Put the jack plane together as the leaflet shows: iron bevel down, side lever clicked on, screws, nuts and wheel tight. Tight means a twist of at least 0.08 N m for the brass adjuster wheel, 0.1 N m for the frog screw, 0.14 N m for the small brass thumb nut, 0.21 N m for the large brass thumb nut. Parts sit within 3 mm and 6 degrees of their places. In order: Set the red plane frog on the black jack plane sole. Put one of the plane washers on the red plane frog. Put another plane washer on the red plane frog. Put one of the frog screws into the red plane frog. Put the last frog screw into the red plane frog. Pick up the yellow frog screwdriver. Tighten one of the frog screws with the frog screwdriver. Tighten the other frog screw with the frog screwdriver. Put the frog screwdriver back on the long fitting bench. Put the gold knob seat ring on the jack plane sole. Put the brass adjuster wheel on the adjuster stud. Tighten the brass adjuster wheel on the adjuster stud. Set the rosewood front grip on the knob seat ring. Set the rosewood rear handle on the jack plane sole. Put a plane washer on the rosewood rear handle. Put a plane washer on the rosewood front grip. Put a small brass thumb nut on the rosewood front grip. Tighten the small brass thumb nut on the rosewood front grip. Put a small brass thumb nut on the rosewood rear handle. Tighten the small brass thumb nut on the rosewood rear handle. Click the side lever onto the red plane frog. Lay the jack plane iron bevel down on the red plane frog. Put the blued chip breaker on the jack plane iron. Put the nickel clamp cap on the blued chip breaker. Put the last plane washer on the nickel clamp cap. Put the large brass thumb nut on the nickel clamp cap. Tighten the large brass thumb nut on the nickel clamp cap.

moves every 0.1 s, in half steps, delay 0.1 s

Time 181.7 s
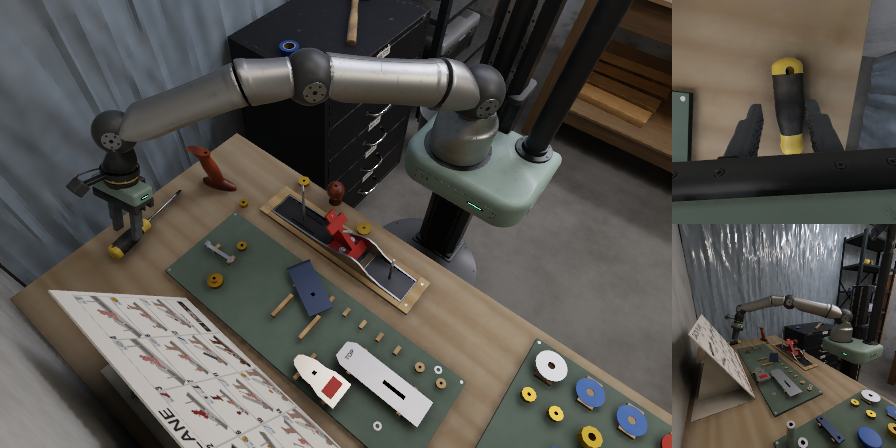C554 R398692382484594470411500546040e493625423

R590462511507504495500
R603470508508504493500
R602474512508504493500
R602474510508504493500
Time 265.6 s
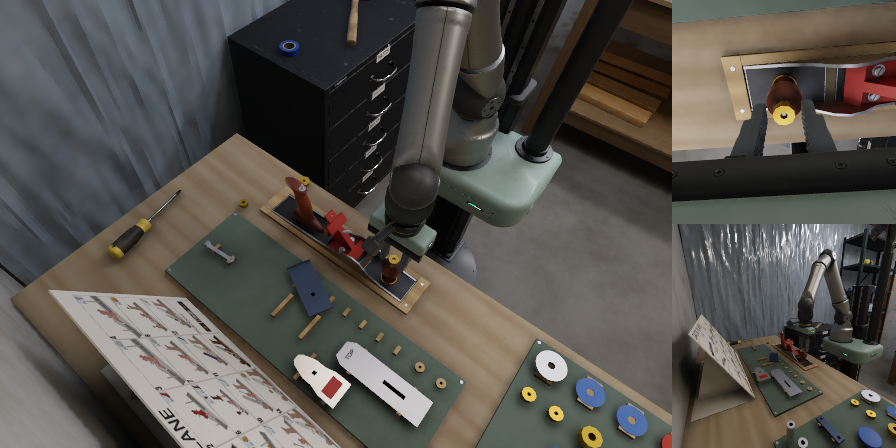C554 R535684361500600500422500562022e549563425

hold
hold
R510500510
R520500521
R510500519
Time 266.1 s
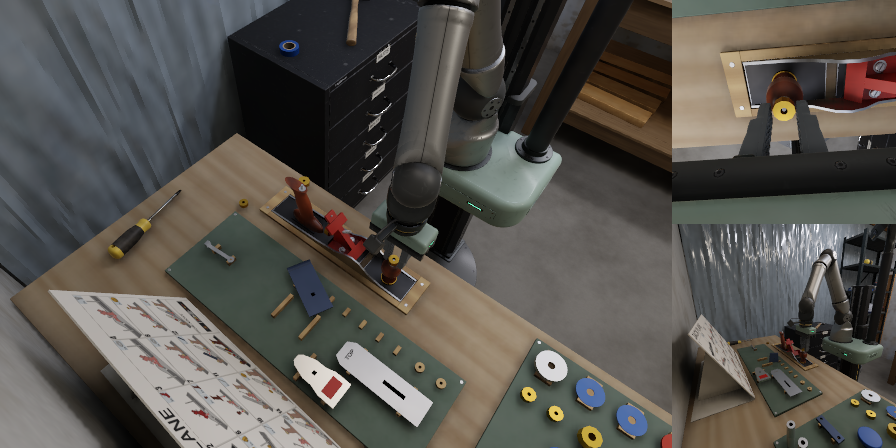C554 R536684363500600500422500562022e550563426

R492500509
R473500482
R464500459
R473500464
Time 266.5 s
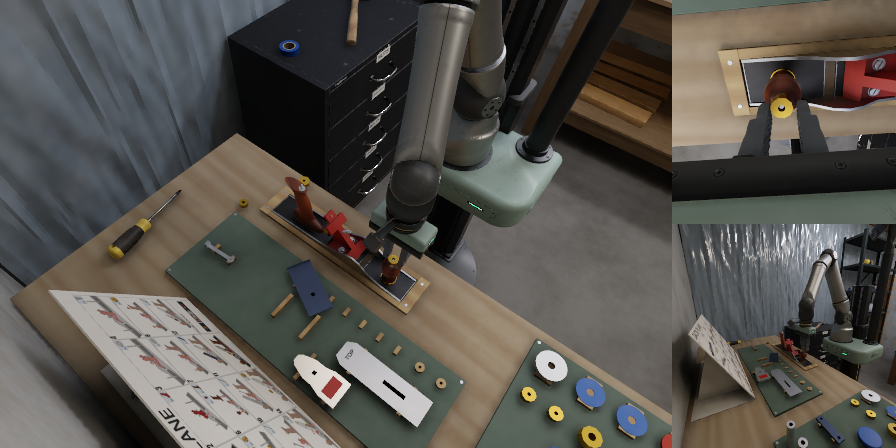C554 R535684362500600500421500562023e550563426

R499500485
R523500517
R534500540
R523500536
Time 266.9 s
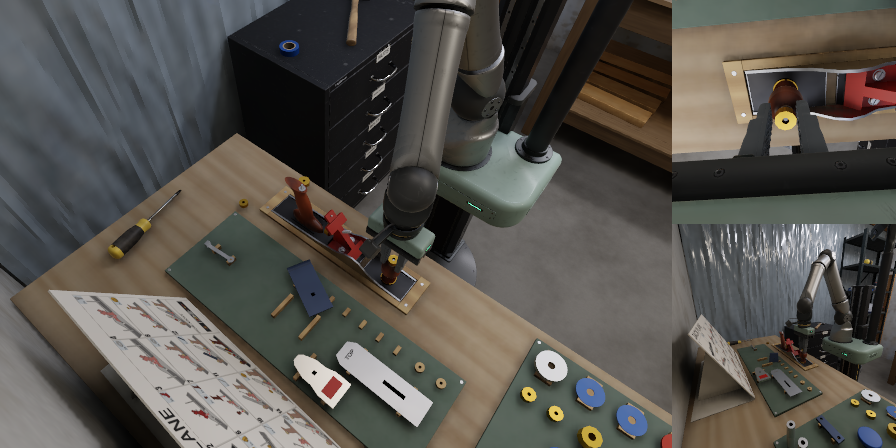C554 R535685362500600500422500562022e549563424

R497500514
R473500482
R464500459
R473500464
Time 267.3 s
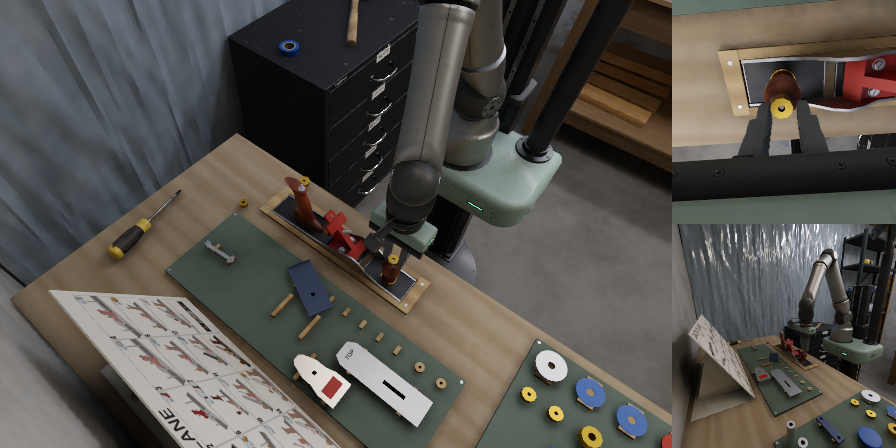C554 R534684362500600500421500562023e550563426

R499500485
R525500518
R534502540
R523500538
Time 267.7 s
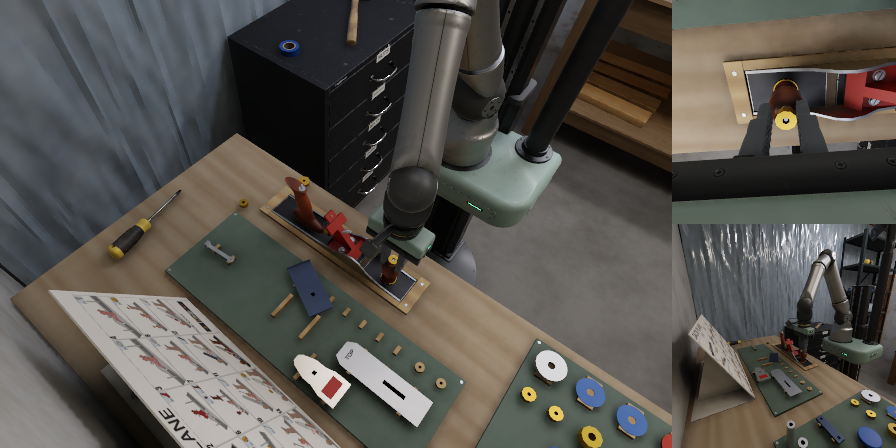C554 R535685362500600500422500562023e549563424

R497500514
R473500482e473510494
R464500459
R473502465
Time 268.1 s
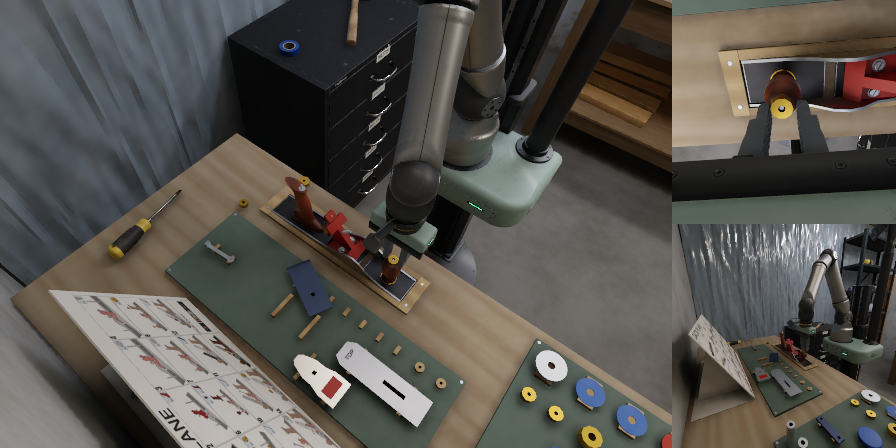C554 R534684362500600500421500562023e550563426

R497502485
R525500516
R536500541
R523500538
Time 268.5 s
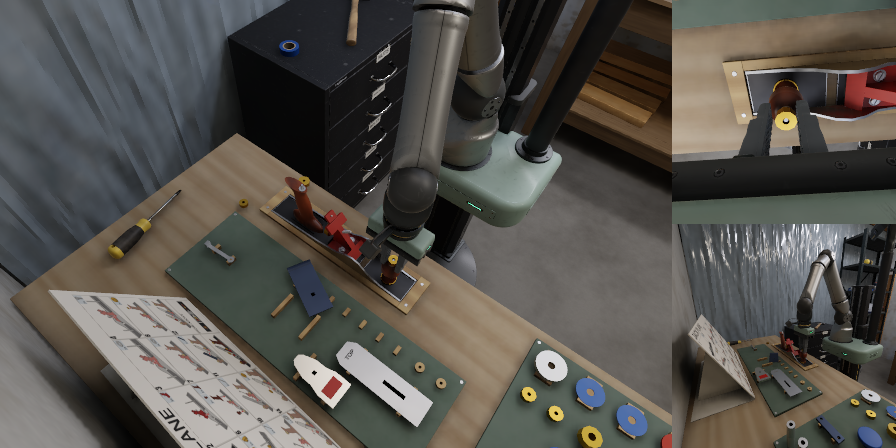C554 R535685362500600500422500562023e548564424

R497500514
R473500482
R464500459
R473500464
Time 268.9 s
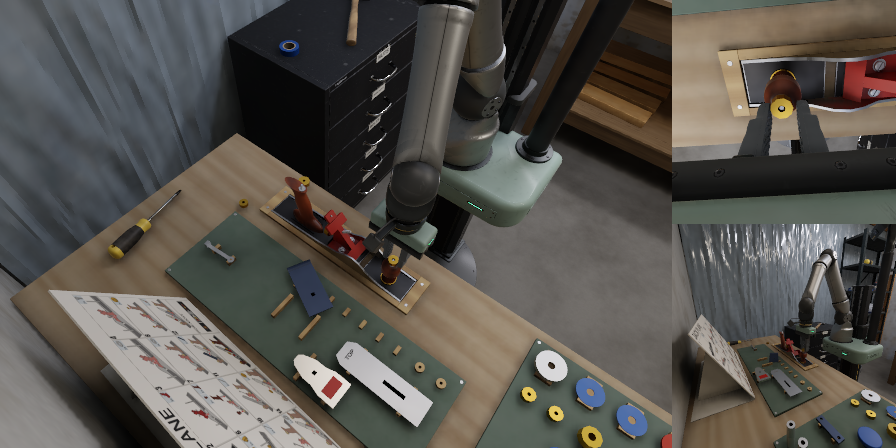C554 R535685362500600500421500562023e550563426

R499500485
R525500518
R534500540
R523500536
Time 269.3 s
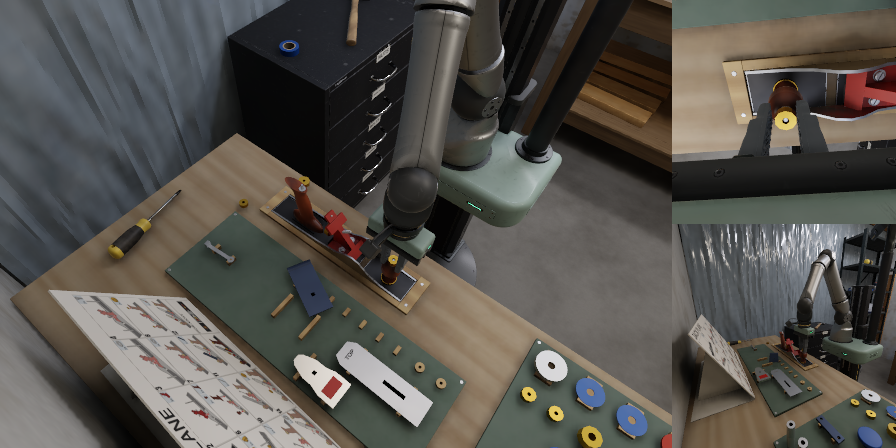C554 R535685362500600500422500562023e549563424

R497500514
R473502484
R464500459
R473500464
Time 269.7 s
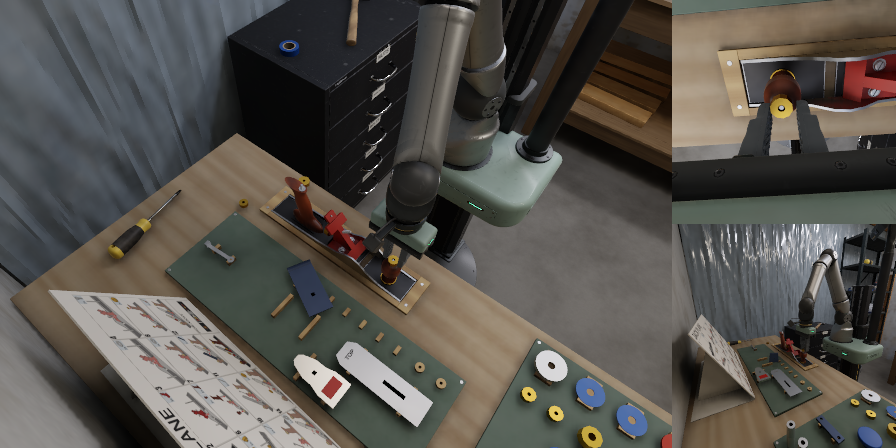C554 R535685362500600500421500562023e550563426

R499500485
R525500518
R534500540e527484526
R521500535
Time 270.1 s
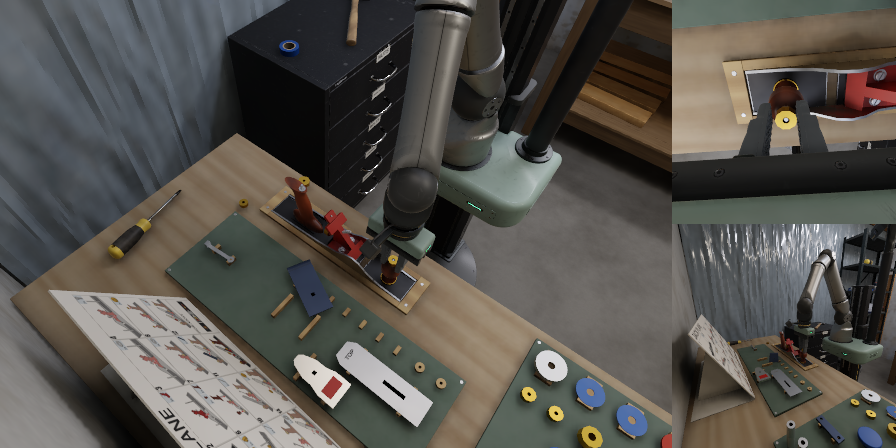C554 R535685362500600500422500562023e549563424

R497500514
R475502482
R464500459
R473500464500502500500
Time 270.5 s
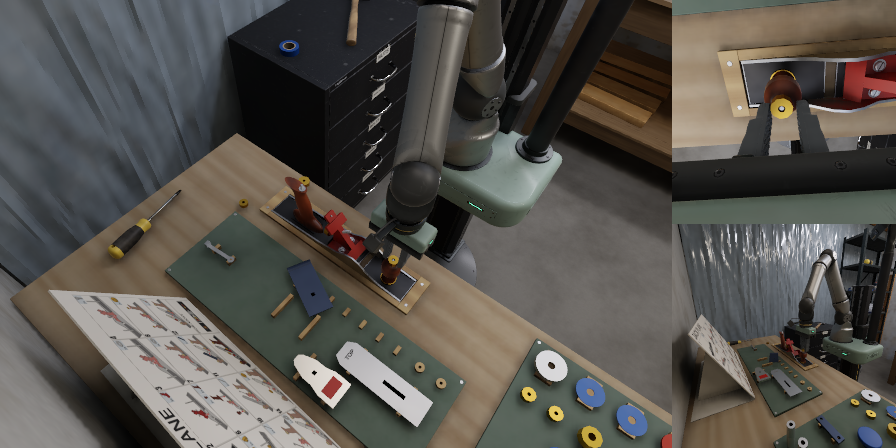C554 R534685362500600500421500562023e550563426

R497500487
R525500518
R537500539
R523500536
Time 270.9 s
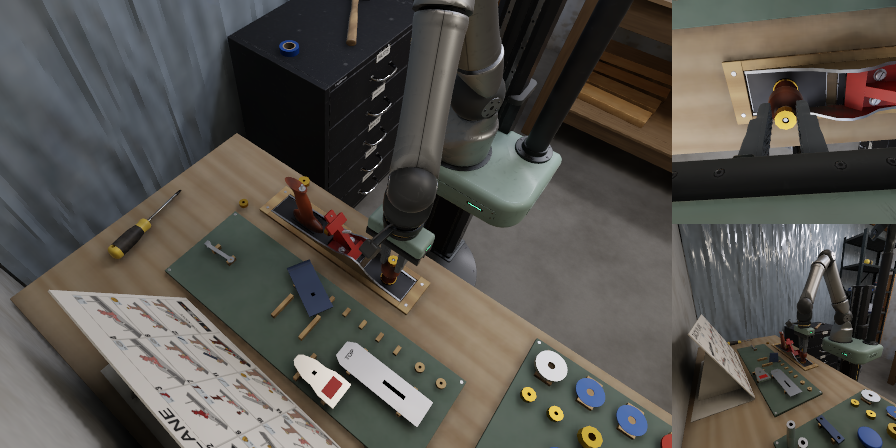C554 R535685362500600500422500563022e548564424

R497500514
R471502482
R464500459
R475500464
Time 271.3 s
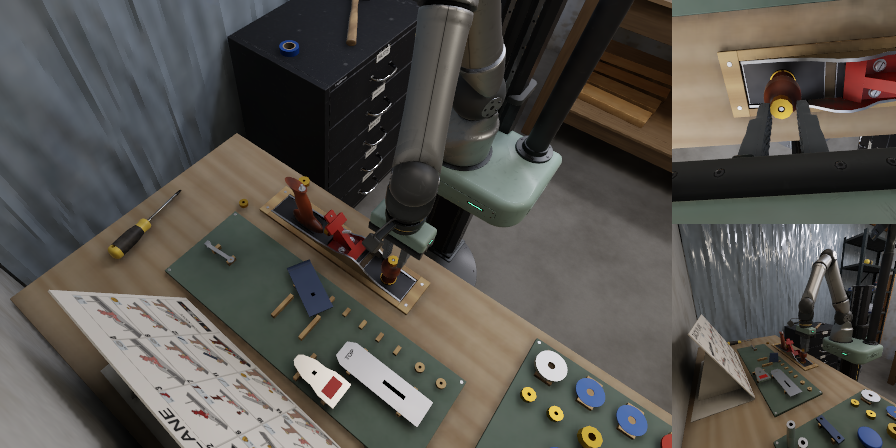C554 R534685362500600500422500562023e550563426

R499500485
R525500518
R534500540
R521500537
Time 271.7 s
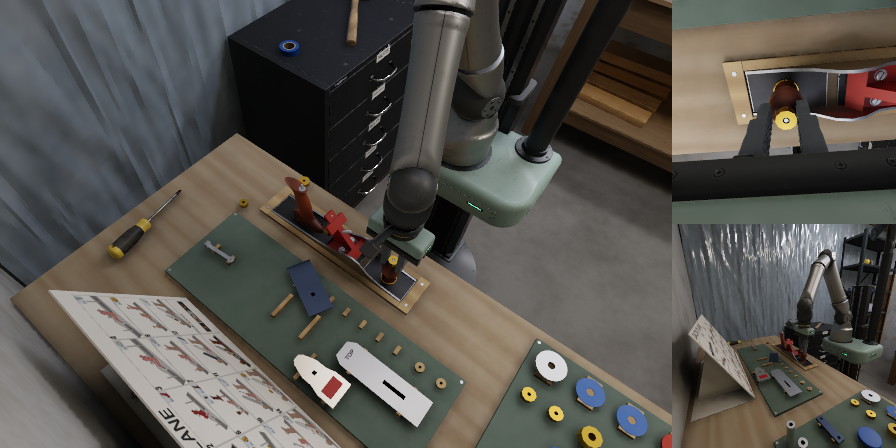C554 R535685362500600500422500562023e549564424

R497500514
R473502482
R464500459
R473500464
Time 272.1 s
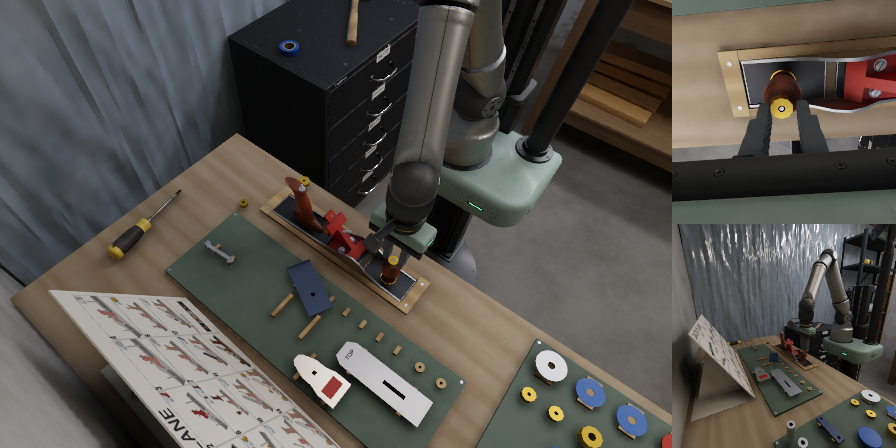C554 R534685362500600500422500562023e550563426

R494500482
R506500493
hold
hold
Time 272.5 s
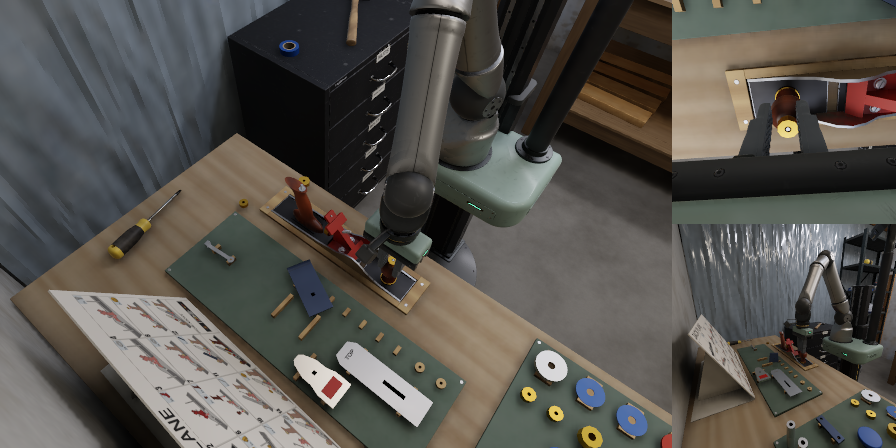C554 R533685358500600500422500563022e547565423

hold
R519500525e513490517
R533500546
R525500538
R495500513
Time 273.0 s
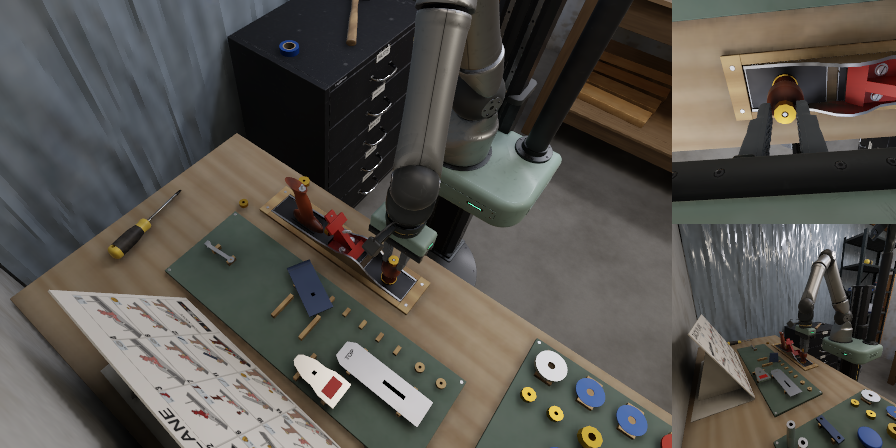C554 R537685363500600500422500562022e550563426

R473500482
R464500459
R473500465
R499500487
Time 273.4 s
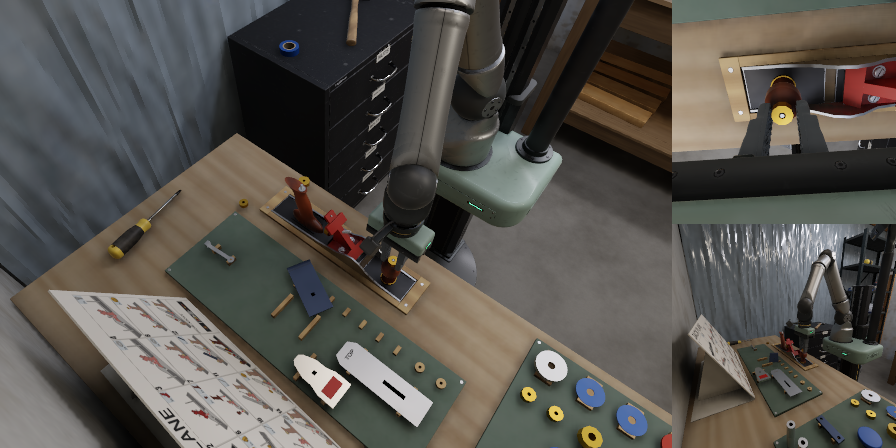C554 R533685360500600500422500562023e548564424

R525500518
R535500538
R521500535
R497500514
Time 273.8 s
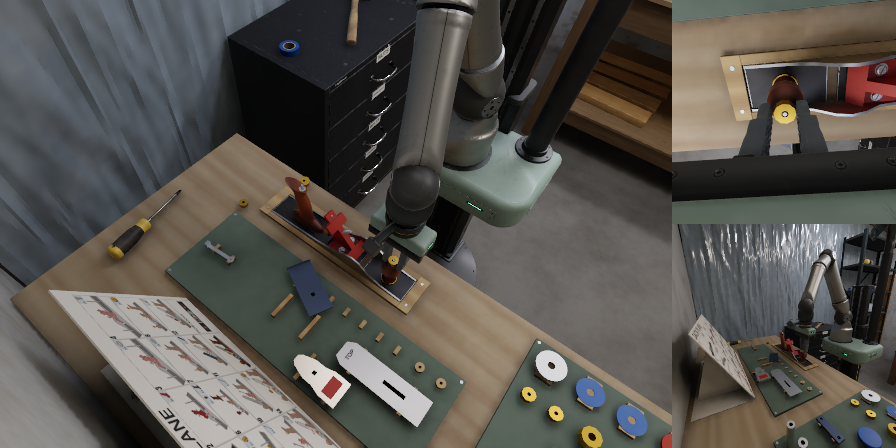C554 R536685363500600500422500562022e551563426

R473502482
R462500459
R471500463
R498500483
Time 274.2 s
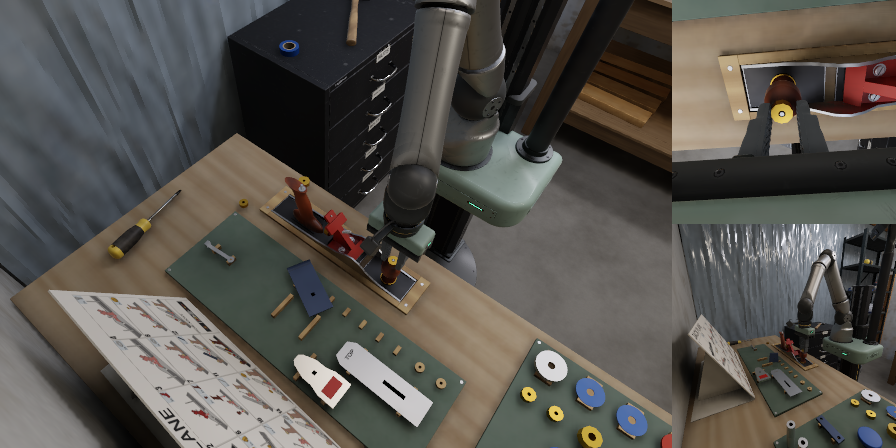C554 R534685361501600500422500562023e548564424

R523500515
R534500540
R523500538
R497500514
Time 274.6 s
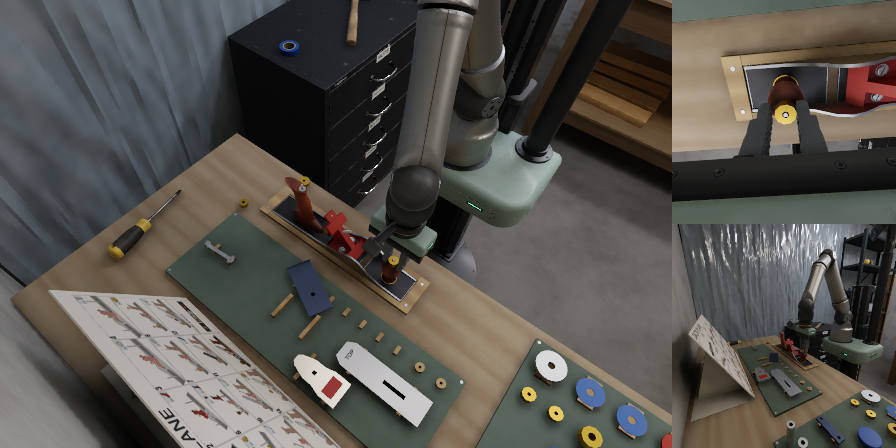C554 R536685363500600500422500562022e551562425

R474500480e473512494
R462500459
R473502464
R496500483
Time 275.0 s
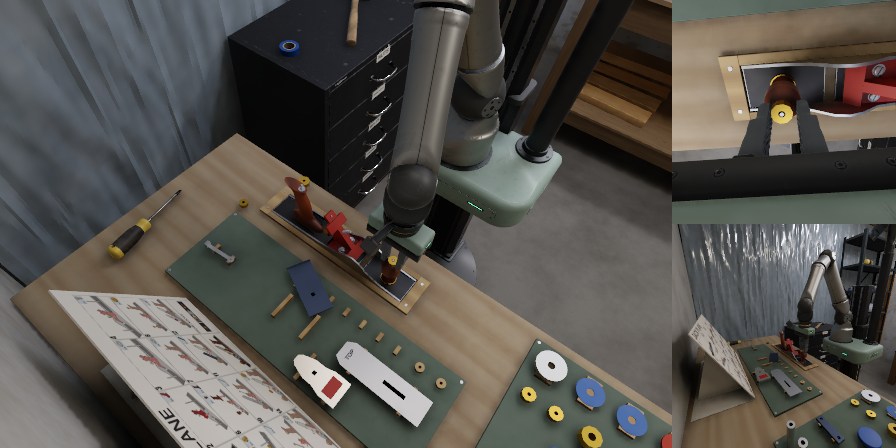C554 R533685361501600500422500562023e547564424

R511500506
R514500521
R510500519
hold
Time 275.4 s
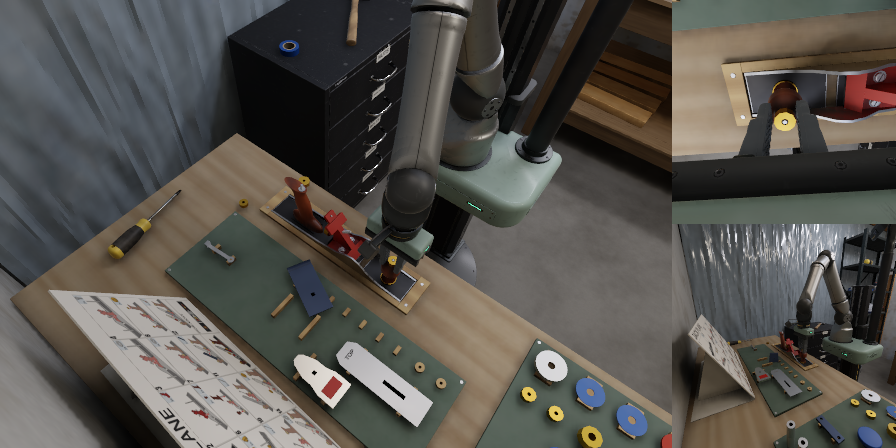C554 R534685361500600500422500563022e548564425

hold
R500500500500500500493
hold
hold
